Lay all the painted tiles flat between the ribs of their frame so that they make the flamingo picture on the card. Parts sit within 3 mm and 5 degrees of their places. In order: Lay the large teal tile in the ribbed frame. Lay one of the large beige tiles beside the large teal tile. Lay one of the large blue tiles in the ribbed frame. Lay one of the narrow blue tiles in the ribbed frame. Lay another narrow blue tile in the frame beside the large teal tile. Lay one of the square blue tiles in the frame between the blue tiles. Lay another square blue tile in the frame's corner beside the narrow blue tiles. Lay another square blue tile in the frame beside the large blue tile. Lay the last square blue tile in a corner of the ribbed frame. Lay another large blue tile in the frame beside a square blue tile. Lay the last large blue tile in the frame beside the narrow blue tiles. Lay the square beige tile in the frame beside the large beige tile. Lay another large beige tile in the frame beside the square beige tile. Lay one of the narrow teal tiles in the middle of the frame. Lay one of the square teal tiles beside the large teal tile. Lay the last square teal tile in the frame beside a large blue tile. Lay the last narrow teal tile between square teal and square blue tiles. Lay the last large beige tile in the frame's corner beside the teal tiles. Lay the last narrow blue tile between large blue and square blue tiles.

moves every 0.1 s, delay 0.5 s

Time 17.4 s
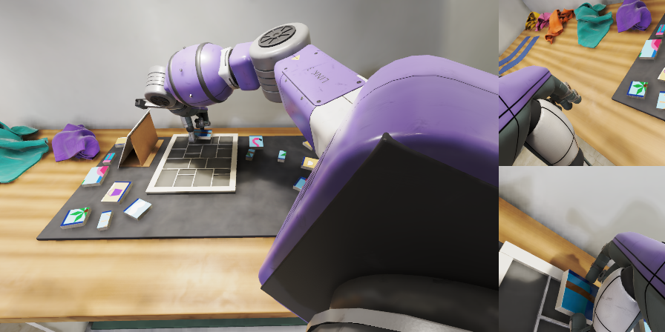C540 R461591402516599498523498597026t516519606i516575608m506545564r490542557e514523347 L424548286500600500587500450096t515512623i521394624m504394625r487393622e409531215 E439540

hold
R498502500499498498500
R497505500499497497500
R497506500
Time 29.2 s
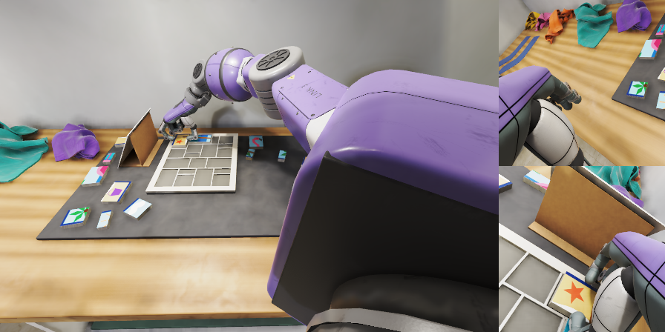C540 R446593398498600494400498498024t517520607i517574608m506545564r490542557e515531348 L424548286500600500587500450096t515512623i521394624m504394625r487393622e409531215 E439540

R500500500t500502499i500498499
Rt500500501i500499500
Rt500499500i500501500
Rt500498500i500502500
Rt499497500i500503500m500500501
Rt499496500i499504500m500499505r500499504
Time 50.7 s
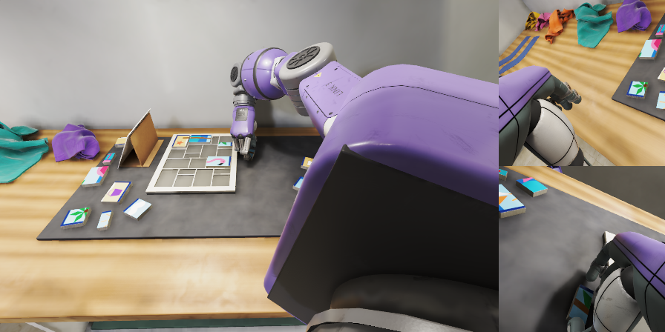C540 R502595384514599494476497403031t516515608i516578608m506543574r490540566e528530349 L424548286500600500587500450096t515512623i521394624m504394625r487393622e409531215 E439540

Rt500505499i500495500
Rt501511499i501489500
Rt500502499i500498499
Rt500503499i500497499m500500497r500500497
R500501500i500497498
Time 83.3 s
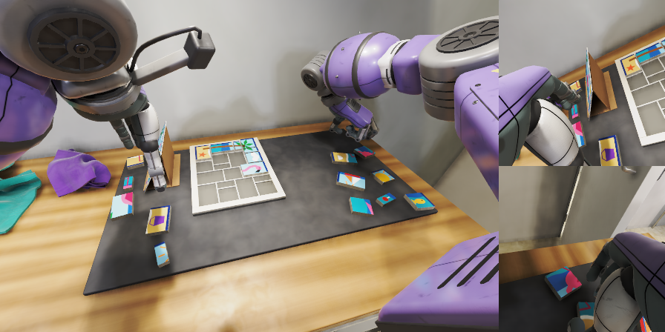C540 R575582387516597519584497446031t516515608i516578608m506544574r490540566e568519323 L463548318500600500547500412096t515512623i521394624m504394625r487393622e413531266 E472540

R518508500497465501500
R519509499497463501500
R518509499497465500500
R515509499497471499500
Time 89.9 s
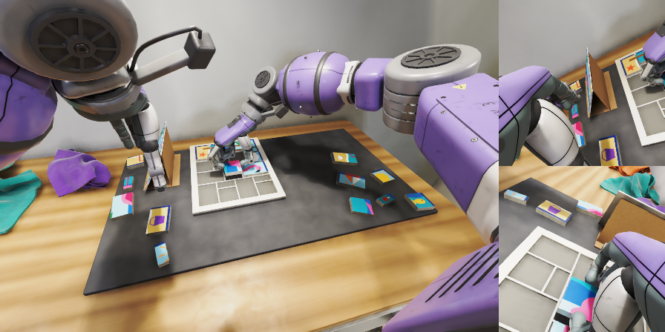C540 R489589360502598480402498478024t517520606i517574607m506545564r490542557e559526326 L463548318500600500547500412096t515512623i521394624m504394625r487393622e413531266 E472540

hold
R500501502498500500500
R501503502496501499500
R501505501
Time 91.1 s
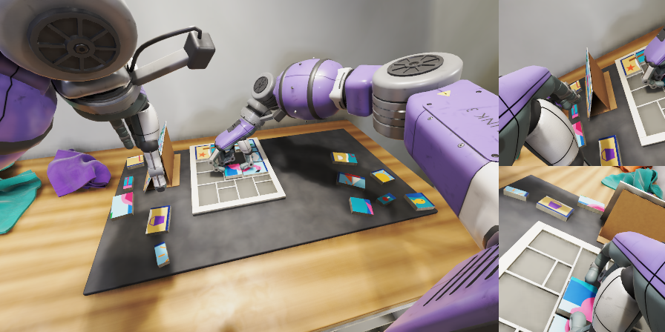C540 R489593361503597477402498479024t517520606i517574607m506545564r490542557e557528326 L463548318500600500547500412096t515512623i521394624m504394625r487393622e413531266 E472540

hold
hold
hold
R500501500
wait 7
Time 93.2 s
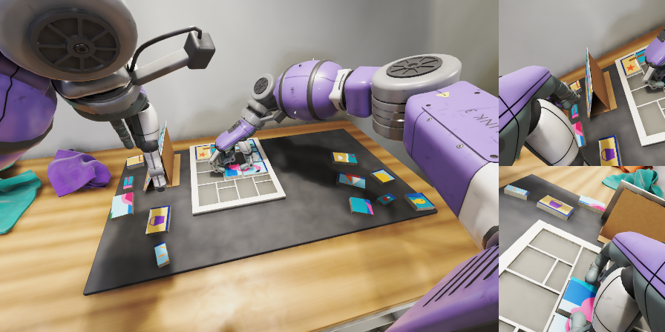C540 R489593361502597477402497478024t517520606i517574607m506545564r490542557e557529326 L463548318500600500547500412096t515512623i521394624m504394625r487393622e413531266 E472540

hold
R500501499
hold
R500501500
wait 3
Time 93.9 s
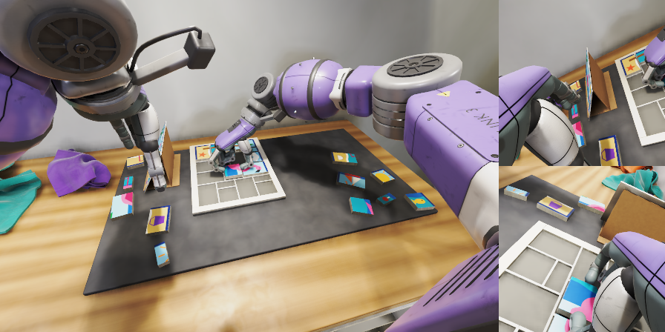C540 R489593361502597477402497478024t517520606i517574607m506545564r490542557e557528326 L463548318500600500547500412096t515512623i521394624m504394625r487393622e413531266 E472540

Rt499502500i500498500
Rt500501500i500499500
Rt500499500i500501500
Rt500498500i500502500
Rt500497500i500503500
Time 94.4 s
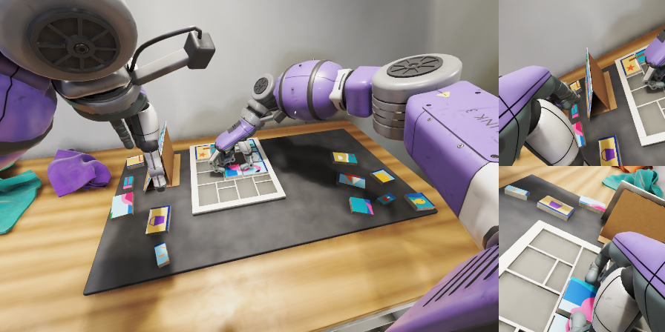C540 R489593360502597477402497478024t517520606i517574607m506545564r490542557e557529326 L463548318500600500547500412096t515512623i521394624m504394625r487393622e413531266 E472540

Rt499496501i499503500m500499504r500499504
Rm500500506r500499505
Rm500500506r500499506
Rm500500504
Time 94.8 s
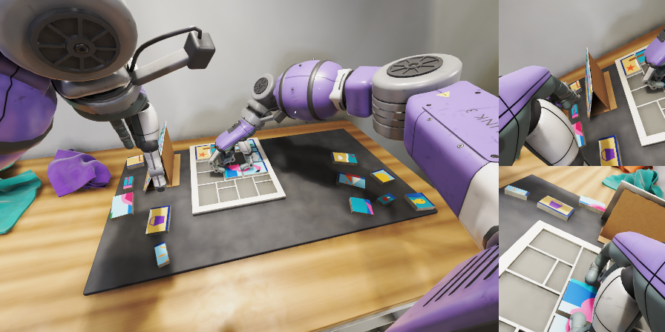C540 R489593360502597477402497478025t516520606i517574607m506545564r490542557e557529326 L463548318500600500547500412096t515512623i521394624m504394625r487393622e413531266 E472540

Rt499498500
R500500500
R500499501t500498500
R502497501
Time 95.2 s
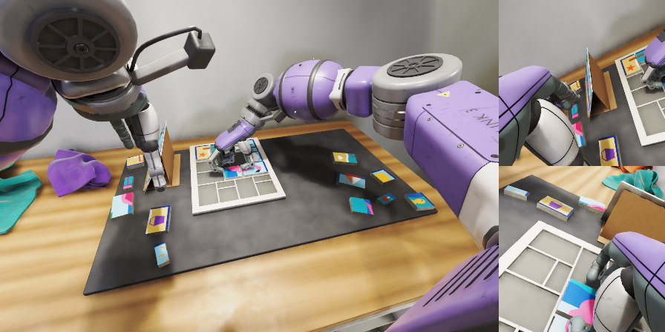C540 R489593360502597477402497478030t516516607i516578607m506544569r490541561e557529326 L463548318500600500547500412096t515512623i521394624m504394625r487393622e413531266 E472540

R505494500
R513493499501500501500t500501500m500500501r500500501
R525493499502499501500m500500502r500500502
R539495499502498501500
R552498499503498500500
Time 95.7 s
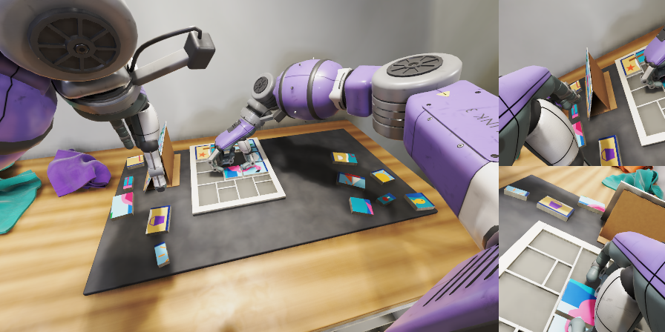C540 R490592361502597477402497478031t515515607i516578607m506544572r490541564e557528326 L463548318500600500547500412096t515512623i521394624m504394625r487393622e413531266 E472540

R560499498504498501500
R562500498504498501500
R563500498503498501500
R563500498503497501500
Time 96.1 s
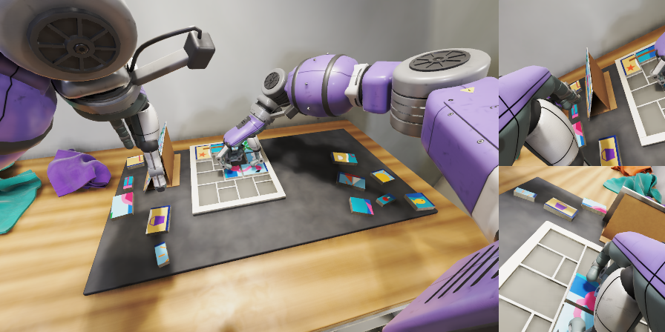C540 R500590360502598480403497477031t515515607i516578607m506544574r490541566e567526324 L463548318500600500547500412096t515512623i521394624m504394625r487393622e413531266 E472540

R563500498504497501500
R564500499504498500500
R563501498503498500500
R564501498503498501500
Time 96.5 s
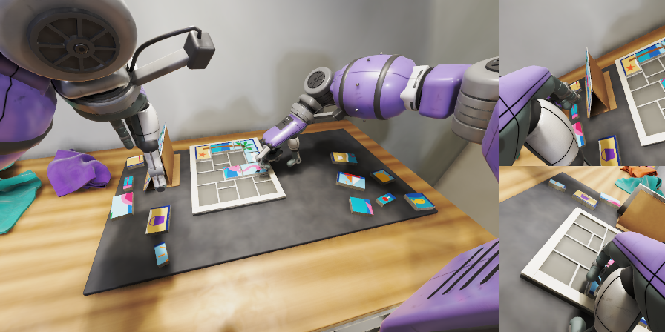C540 R523590360501599485403497474031t515516607i516578607m506544574r490541566e582526318 L463548318500600500547500412096t515512623i521394624m504394625r487393622e413531266 E472540

R562500499504498501500
R561500499504498501500
R556502499503498500500
R546503499502498500500
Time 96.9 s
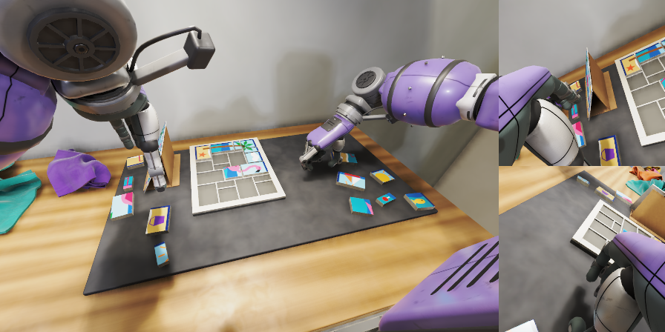C540 R550590359500600491404497471031t515516607i516578607m506544574r490541566e596527309 L463548318500600500547500412096t515512623i521394624m504394625r487393622e413531266 E472540

R534504500502498500500
R519506500
R509508500
R502508500
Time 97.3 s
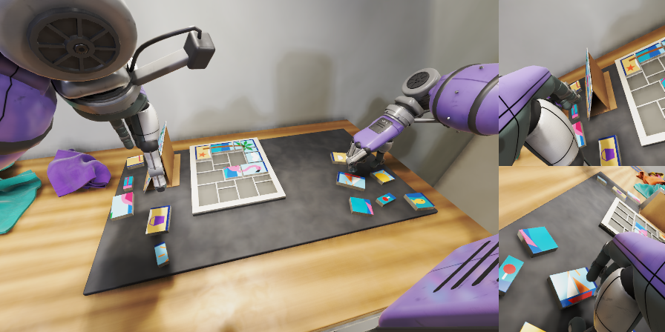C540 R577590358497600497405496468031t515516607i516578607m506544574r490541566e604529301 L463548318500600500547500412096t515512623i521394624m504394625r487393622e413531266 E472540

R500506501
hold
R500502500
hold
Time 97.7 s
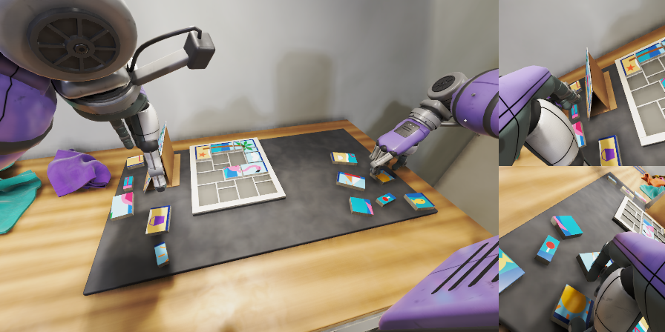C540 R590592358497600499406497466031t515516607i516578607m506544574r490541566e605530300 L463548318500600500547500412096t515512623i521394624m504394625r487393622e413531266 E472540

R500500500
hold
hold
R500502500
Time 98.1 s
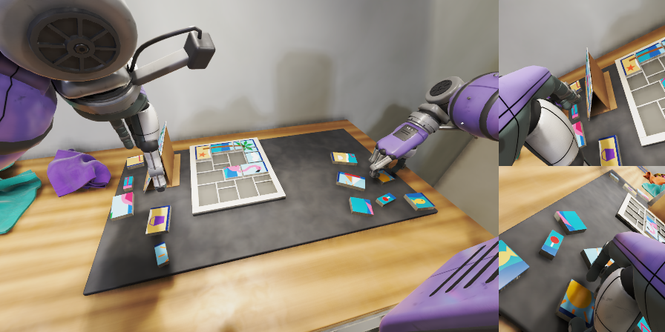C540 R590594358497600499406497466031t515516607i516578607m506544574r490541566e604530301 L463548318500600500547500412096t515512623i521394624m504394625r487393622e413531266 E472540

R500504500
R500504500
R500503500
R500503500
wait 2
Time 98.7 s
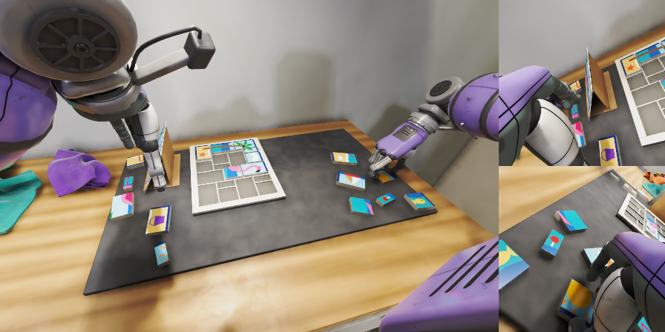C540 R590595358497600499406497466031t515516607i516578607m506544574r490541566e604530301 L463548318500600500547500412096t515512623i521394624m504394625r487393622e413531266 E472540

hold
Rt501505499i501495500
Rt502510499i501489500
Rt500502500i500498500
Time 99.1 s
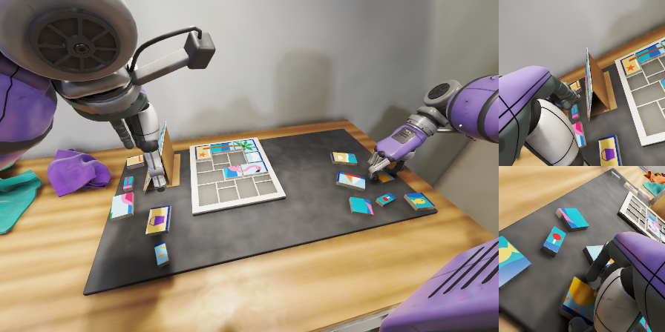C540 R590596358497600499406497466031t515516607i516578607m506544574r490541566e604531301 L463548318500600500547500412096t515512623i521394624m504394625r487393622e413531266 E472540

Rt500503499i500497499m500500497r500500497
R501499500
R500497501t501504499m500500497r500500497
R498492501500501500500i501496499m500500497r500500497
R496487500500502500500m500500497
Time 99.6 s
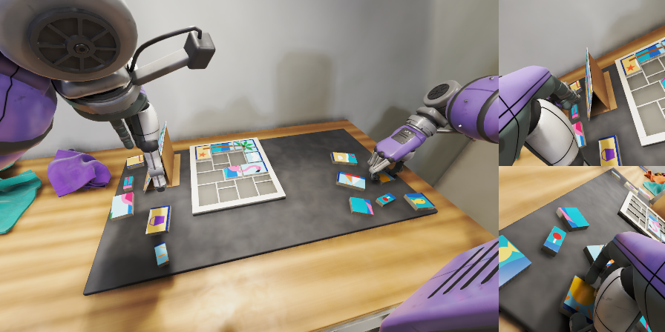C540 R590596358497600499406497466024t516519607i516573608m506544574r490541566e604531301 L463548318500600500547500412096t515512623i521394624m504394625r487393622e413531266 E472540

R488484498500507500500t500505499i501495499m500500497r500500497
R477485496500514500500
R464489494499523500500m500500497r500501498
R452495493499530500500
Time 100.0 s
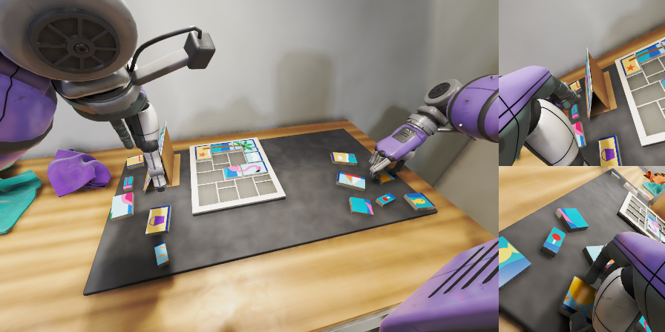C540 R590595358497600499406497466024t517520607i516573608m506544570r490541562e604530301 L463548318500600500547500412096t515512623i521394624m504394625r487393622e413531266 E472540

R442497492499535500500
R438499491499538500500r499501499e513506478
R440499491499537501500e509501486
R446499491500533502500
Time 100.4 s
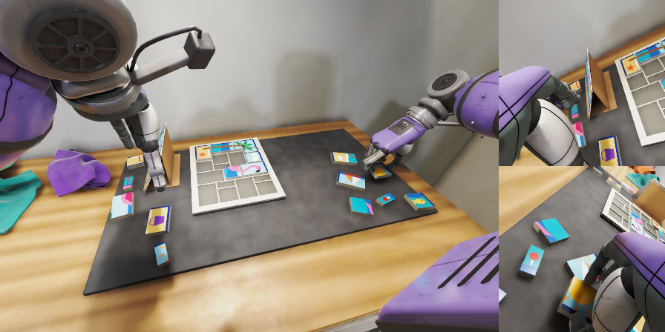C540 R583589357498600499402498480024t517520607i517573608m506544567r490541559e608530296 L463548318500600500547500412096t515512623i521394624m504394625r487393622e413531266 E472540

R451500492500530502500
R453500493500529502500
R455501493499528501500
R455500493499528501500
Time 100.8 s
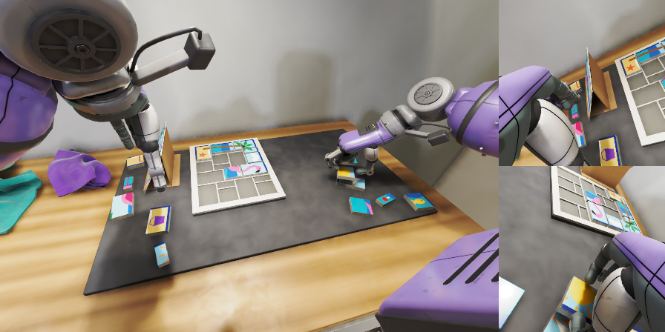C540 R558589354499600498405499532024t517520607i517573608m506544565r490542558e615534285 L463548318500600500547500412096t515512623i521394624m504394625r487393622e413531266 E472540

R453500493499529501500
R452500494500530501500
R459501495501527501500
R469501497501520502500e465496531
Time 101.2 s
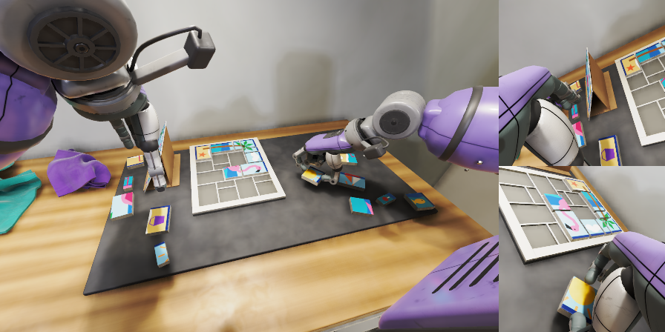C540 R538588351496600499428498569024t517520607i517573608m506544565r489543557e615533286 L463548318500600500547500412096t515512623i521394624m504394625r487393622e413531266 E472540

R482502498500512501500e479501518
R492504499500506500500
R498504500
R500504500
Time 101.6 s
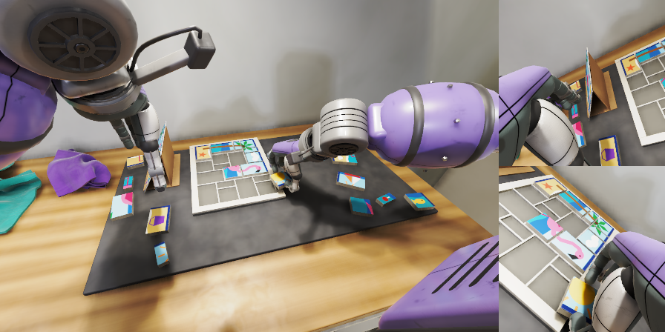C540 R516588348495600501466498594024t517520607i517573608m506544565r489543557e599527306 L463548318500600500547500412096t515512623i521394624m504394625r487393622e413531266 E472540

R500502500
R500501500
R500501500
hold
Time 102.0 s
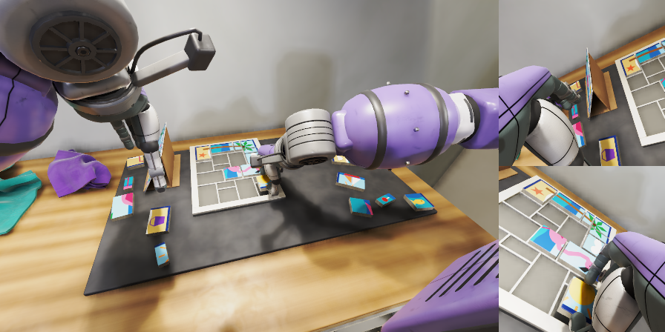C540 R510590347495600502478497597024t517520607i517573608m506544565r489543557e593528311 L463549318500600500547500412096t515512623i521394624m504394625r487393622e413531266 E472540

hold
hold
R500502500
R500504500
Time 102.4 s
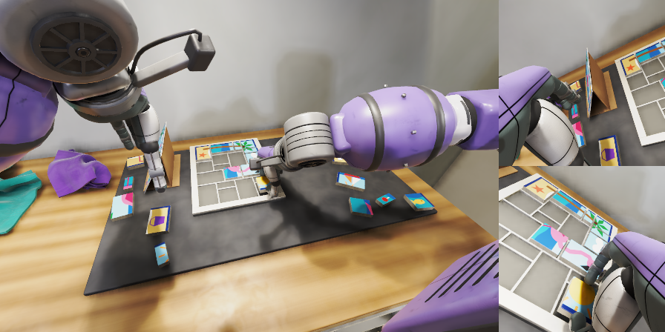C540 R510591347495600502478497597024t517520607i517573608m506544565r489543557e593529312 L463549318500600500547500412096t515512623i521394624m504394625r487393622e413531266 E472540

R500505501500499500500e499497501
R500505501e499495501
R500504500
R500503499
R500502500
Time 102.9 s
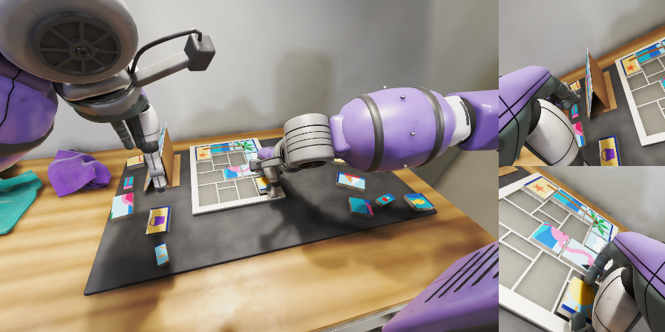C540 R510592347495600502478497597024t517520607i517573608m506544565r489543557e593529312 L463549318500600500547500412096t515512623i521394624m504394625r487393622e413531266 E472540

R500501500
hold
hold
hold
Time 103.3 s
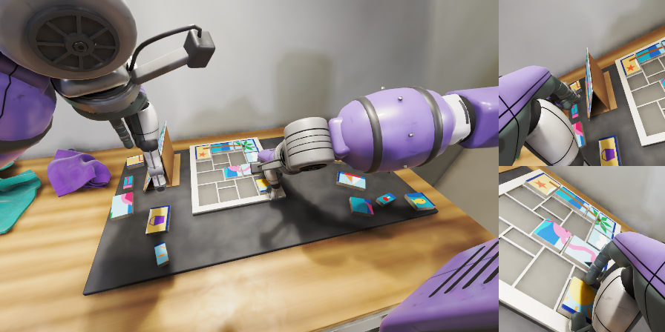C540 R511593347495600502477497597024t517520607i517573608m506544565r489543557e592527312 L463548318500600500547500412096t515512623i521394624m504394625r487393622e413531266 E472540

Rt500502499i500497499
Rt500501500i500499500
Rt500499500i500501500
Rt499498500i500502500
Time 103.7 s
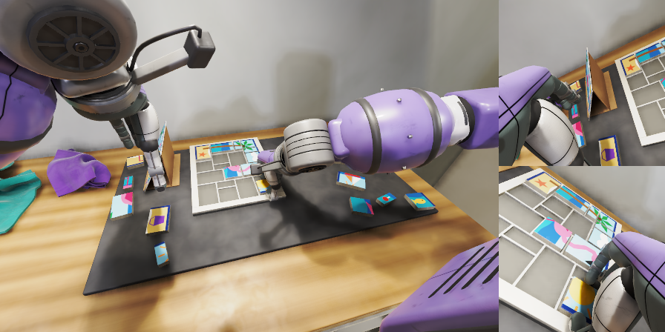C540 R511594347495600502477497597024t517520607i517573608m506544565r489543557e592527312 L463548318500600500547500412096t515512623i521394624m504394625r487393622e413531266 E472540

Rt499497500i500503500
Rt499496501i499505500m500499504r500499504
Rt500497500m500500506r501498506
Rt500499500m500500506r501498506
Rm500500505r500499504
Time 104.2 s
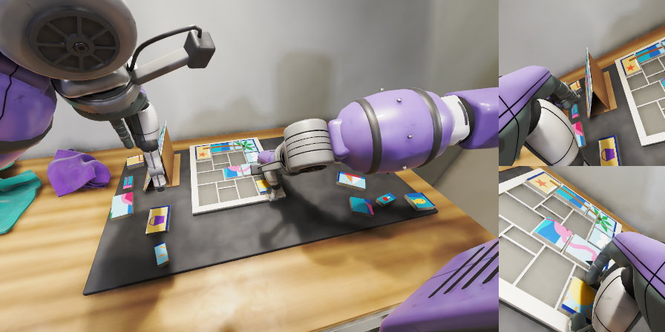C540 R511594347495600502477497597025t516519607i517574608m506544565r489543557e592527312 L463548318500600500547500412096t515512623i521394624m504394625r487393622e413531266 E472540

hold
Rm500500502r500500502
Ri500499500
hold
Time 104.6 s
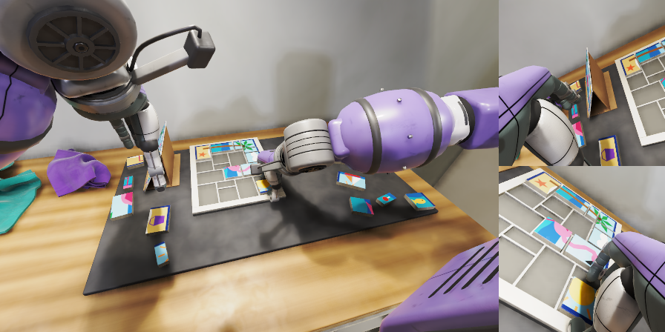C540 R511594347495600502477497597031t516515607i516579608m506543570r490541562e592527312 L463548318500600500547500412096t515512623i521394624m504394625r487393622e413531266 E472540

R500498501
R501496501
R504493501500501501500
R512491501500504502500
R523492503499508503500
R536495505499512505500
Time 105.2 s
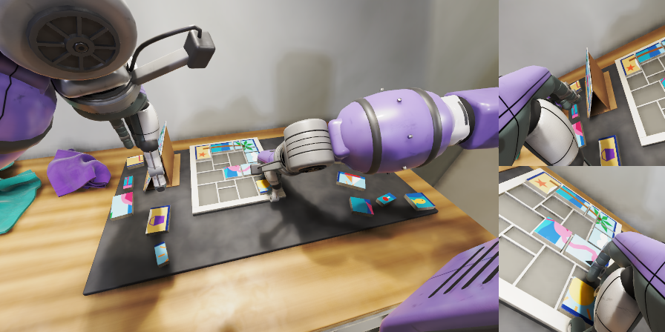C540 R511594347495600502477497597031t516515607i516578608m506543574r490540566e592527312 L463548318500600500547500412096t515512623i521394624m504394625r487393622e413531266 E472540

R549497506499516507500
R558499507500518508500
R560500507500519508500
R562501507500520508500
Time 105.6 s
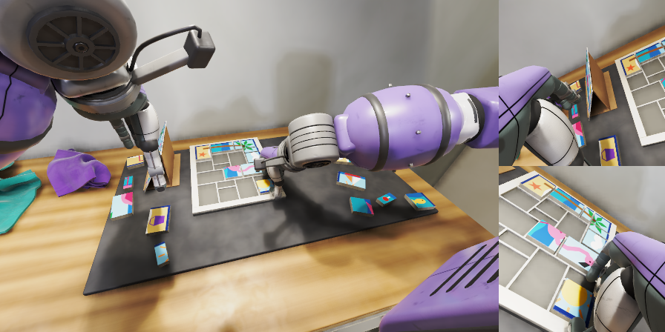C540 R514590348493600502481497598030t516515607i516578608m506543574r490540566e597527308 L463548318500600500547500412096t515512623i521394624m504394625r487393622e413531266 E472540

R559501507501519507500e523511454
R555502507502518507500e517508459
R544503505502514505500e511505469
R530504503501509503500
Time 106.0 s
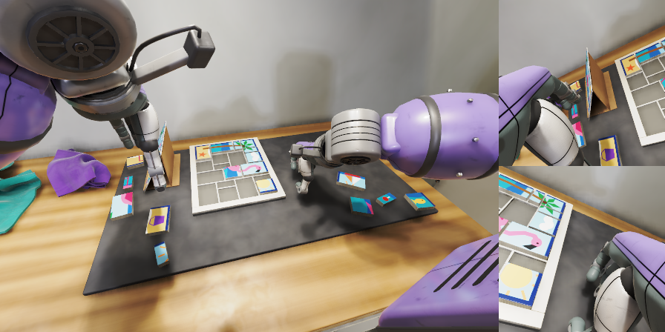C540 R532589350484599503501497600030t516515607i516578608m506543574r490540566e609531295 L463548318500600500547500412096t515512623i521394624m504394625r487393622e413531266 E472540

R516506502501505502500
R507508502501503501500
R502508501
R500506500
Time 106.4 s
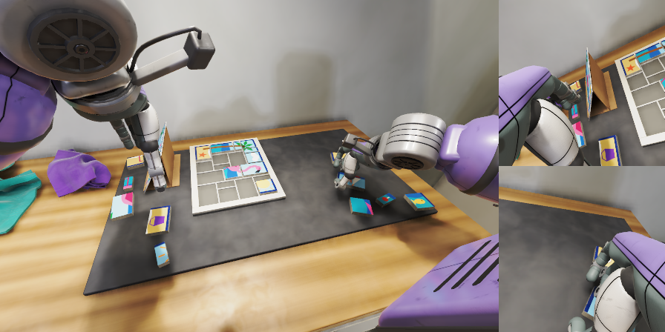C540 R557590353474596511530497595030t516515607i516578608m506543574r490540566e619536275 L463548318500600500547500412096t515512623i521394624m504394625r487393622e413531266 E472540

R500503500
hold
hold
R500503500
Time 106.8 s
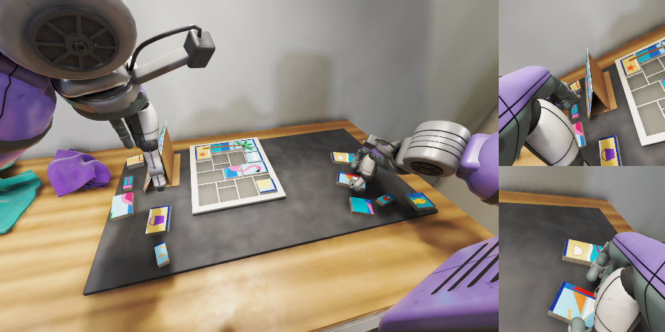C540 R566592354472595515539497592030t516515607i516578608m506543574r490540566e621537269 L463548318500600500547500412096t515512623i521394624m504394625r487393622e413531266 E472540

R500505500
R501505500
R501504500
hold
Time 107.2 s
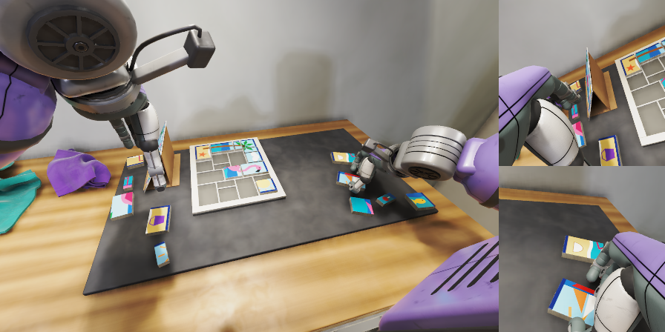C540 R566594354472595515539497592030t516515607i516578608m506543574r490540566e621537269 L463548318500600500547500412096t515512623i521394624m504394625r487393622e413531266 E472540

hold
R499501500
hold
R500500500
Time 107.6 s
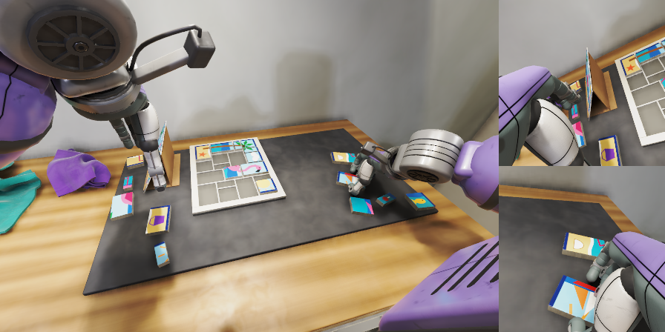C540 R567596354472595515539497592030t516515607i516578608m506543574r490540566e621537269 L463548318500600500547500412096t515512623i521394624m504394625r487393622e413531266 E472540

hold
Rt500502499i500498499
Rt501508499i501492499
Rt501507500i500497500
Rt500503499i500498499m500500499r500500498
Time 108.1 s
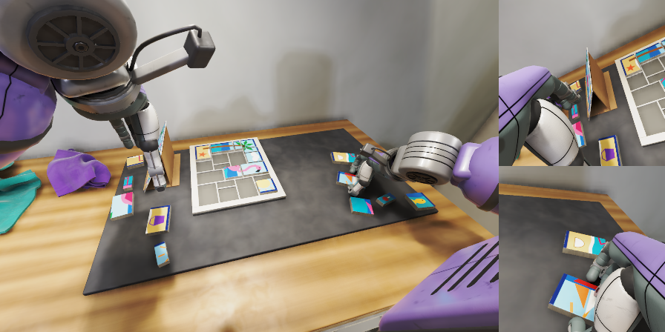C540 R566596354472595515539497592030t516515607i516578608m506543574r490540566e621537269 L463548318500600500547500412096t515512623i521394624m504394625r487393622e413531266 E472540

Rt500502499i500497499m500500497r500500497
Rt500502499r500500497
Rm500500497r500500497
R500498500t500504499m500500497r500500497
R499495500m500500497r500500497
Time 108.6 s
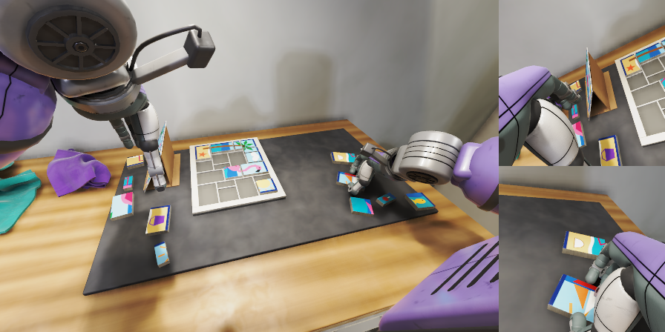C540 R566596354472595515539497592024t516520607i516574608m506543574r490540566e621537269 L463548318500600500547500412096t515512623i521394624m504394625r487393622e413531266 E472540

R498489500500499500500i501496499m500500497r500500497
R496484500500496500500i501495499m500500497r500501498
R489484499500490500500t500503499i500497499m500501498
R481486499500483500500i500496499r500501500
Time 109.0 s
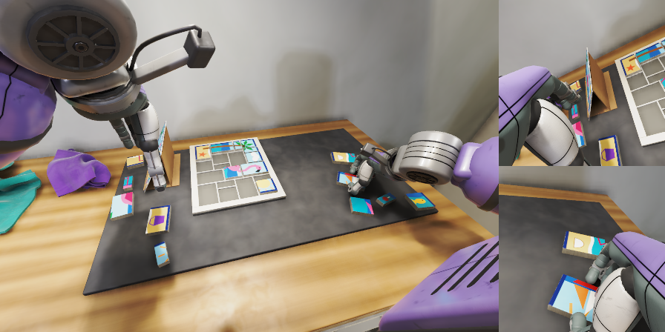C540 R566596354472595515539497592024t516520606i516574607m506544570r490540562e621537269 L463548318500600500547500412096t515512623i521394624m504394625r487393622e413531266 E472540

R473492498500474500500r500501500
R466496497500467501500t501504500i501495499r500501499
R463499497500465501500m500500499
R460499497500463501500t500504499
